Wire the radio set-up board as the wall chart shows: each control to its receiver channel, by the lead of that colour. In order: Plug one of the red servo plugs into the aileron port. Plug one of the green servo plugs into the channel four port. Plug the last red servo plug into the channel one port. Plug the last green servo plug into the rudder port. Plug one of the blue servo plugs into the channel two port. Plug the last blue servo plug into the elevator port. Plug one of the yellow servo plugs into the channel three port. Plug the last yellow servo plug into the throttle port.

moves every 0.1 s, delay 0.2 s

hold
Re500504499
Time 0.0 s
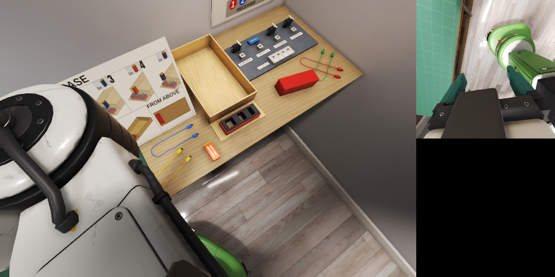C571 R442586183500600500588500452094e470534260 E529571

Re501514498
hold
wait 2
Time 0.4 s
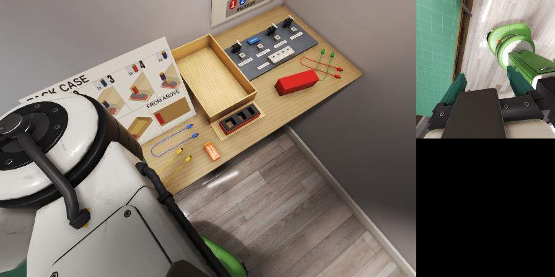C571 R442586183500600500588500452094e470538259 E529571

hold
B503497504
B507493509
B511489514
B515485519
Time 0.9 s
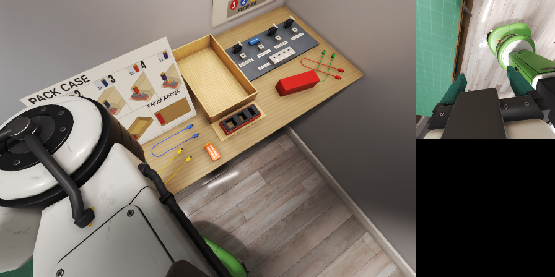C571 R442586183500600500588500452094e470538259 E529571

B519481525
B523477530
B526474535
B530471540
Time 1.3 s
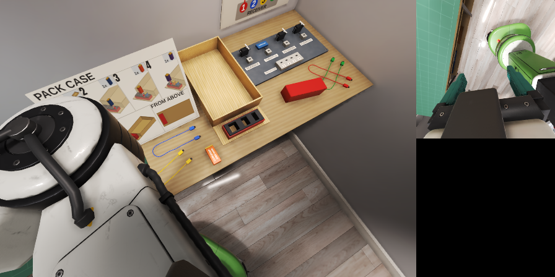C571 R442586183500600500588500452094e471538259 E529571

B534467544
B537464547
B540462551
B542461554
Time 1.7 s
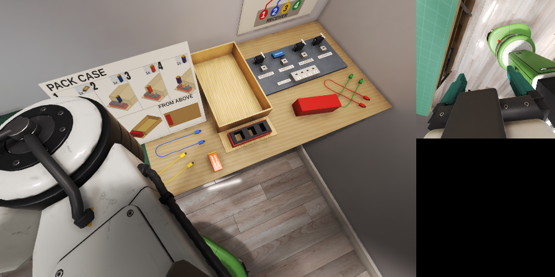C571 R442586183500600500588500452094e470538259 E529571

B544459556
B546457559
B548455561
B548454561
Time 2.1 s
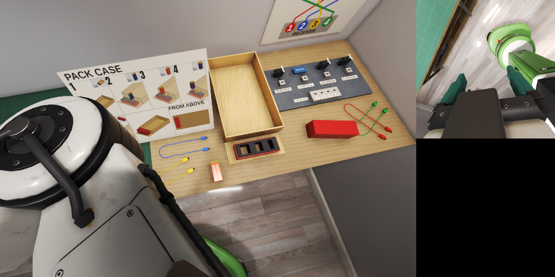C571 R442586183500600500588500452094e470538259 E529571

B548455562
B549455562
B549455561
B548455560
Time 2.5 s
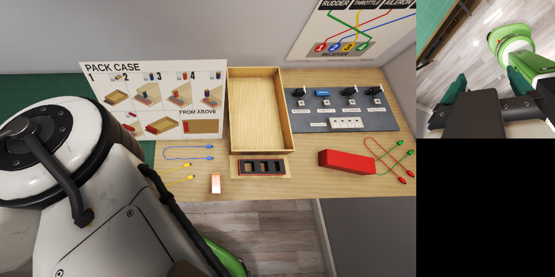C571 R442586183500600500588500452094e470538259 E529571

B546456559
B544458557
B543460555
B541462552
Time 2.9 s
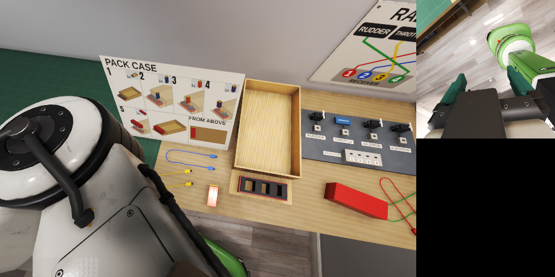C571 R442586183500600500588500452094e470538259 E529571

B538464548
B534467545
B531470541
B528473536
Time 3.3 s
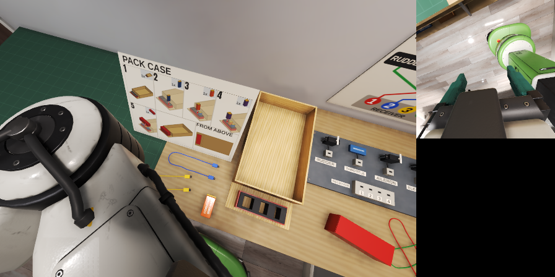C571 R442586183500600500588500452094e470538259 E529571

B524476531
B520480526
B516484521
B512488516
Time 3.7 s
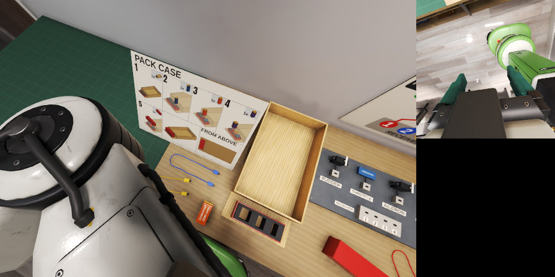C571 R442586183500600500588500452094e470538259 E529571

B508492510
B504496505
hold
hold
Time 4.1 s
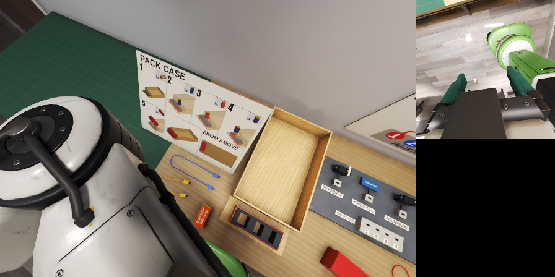C571 R442586183500600500588500452094e470538259 E529571

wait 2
E489495
E465484
E434470
E402456
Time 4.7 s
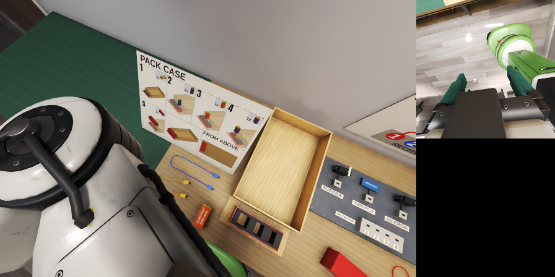C571 R442586182500600500588500453094e470538259 E529571

E375444
E357435
E350432
E353433
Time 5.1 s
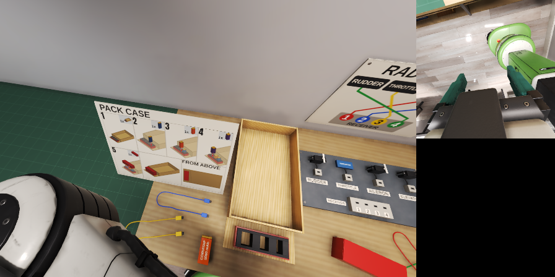C559 R472589158500600500600500496094e465540239 E503560

E367440
E390450
E422465
hold
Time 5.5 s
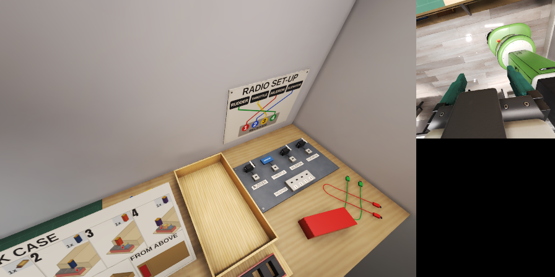C543 R523594151500600500584500555094e469545212 E467543

hold
hold
hold
hold
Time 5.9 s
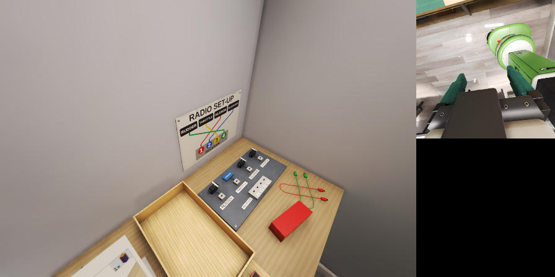C538 R539596155500600500571500571094e474547204 E456538

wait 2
R495509503498498497500
R488520506495496493500
R482530512491494490500
R480535515487493488500
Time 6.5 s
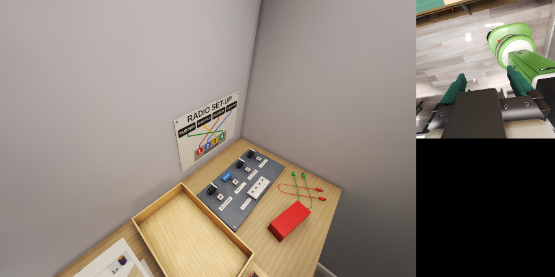C538 R539598156502600499570500572094e473549207 E455538

R479534520483492487500e497536593
R479530525480492488500e508532601
R479522530480493491500
R480516533480495493500
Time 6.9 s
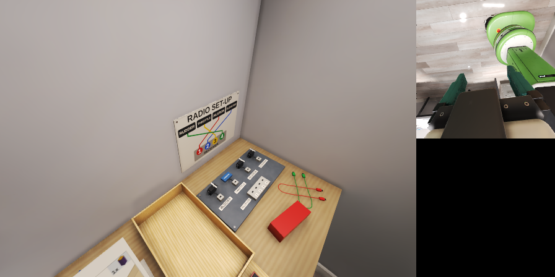C538 R529613163522595479561503579094e470566248 E455538

R481509537482498494500
R481505542484501495500
R482501546486503495500
R484497550487505494500
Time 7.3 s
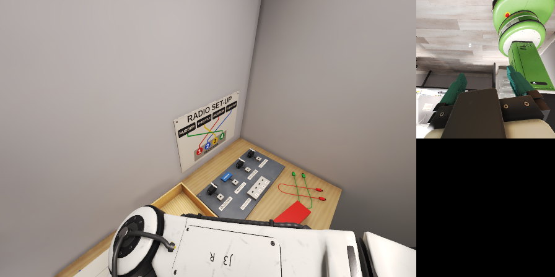C538 R521619178533583456558519579094e486573289 E455538

R488493551487507492500e578499568
R490489551486509491500e587502556
R492486550485511491500e592503543
R493482549484513491500e594503530
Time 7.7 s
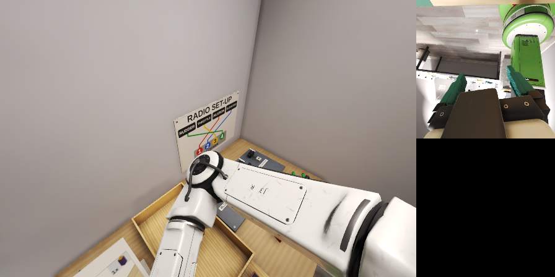C538 R515618196536571439565528571094e508572313 E455538

R494479548482515491500
R493476549480517491500
R493474550479519492500
R492473553478523494500
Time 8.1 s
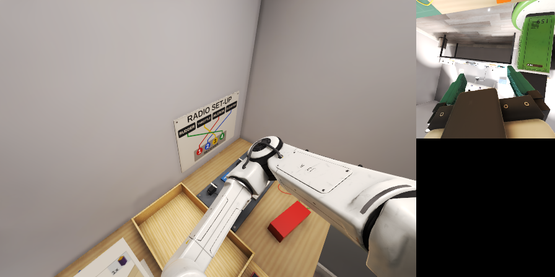C538 R511609220528546416583533545094e558574327 E455538

R491473556477526496500
R492474560477527497500
R493477562478528498500
R495481564480530497500
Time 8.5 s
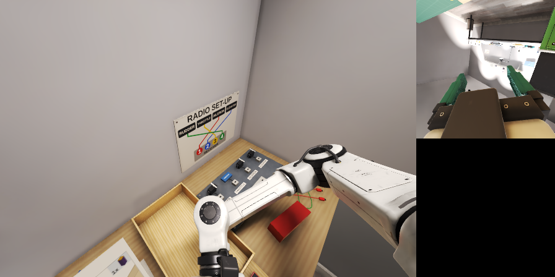C538 R507599240502518402594534508094e585577321 E455538

R496484566481530496500
R498488567482530495500
R500493568482531493500e532503465
R501498568482531490500
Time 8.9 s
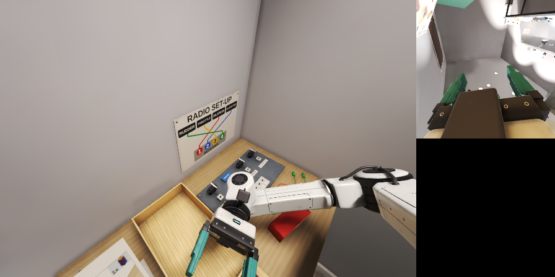C538 R505590270455487412585524453094e612581301 E455538

R502502568482530488500
R502506566482528486500
R502510564481527485500
R503512562480526484500e514492487
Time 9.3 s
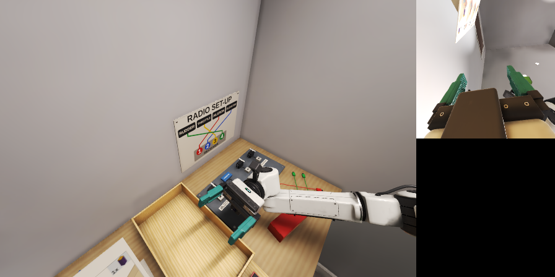C538 R505590299419478445557496418094e623581288 E455538

R505514560480525483500
R507516557480525482500
R509517554480525481500
R512518550480525481500
